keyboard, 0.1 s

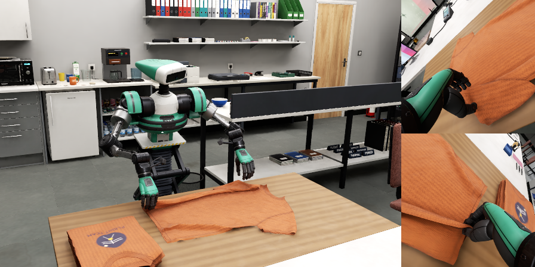R -215 775 1598, -7 99 15, 48 17 -86, 0, tips 14 38 125, 22 51 126, 3 51 126, -12 46 122, -27 49 109. L 222 738 1888, 0 100 1, -42 -1 91, 43, tips 15 -18 124, 21 -76 125, 4 -76 125, -12 -77 122, -27 -79 110. Base. Camera 819, 0 26 97, 100 -1 0

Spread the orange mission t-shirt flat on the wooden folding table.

L> a16 w5 k1 l1
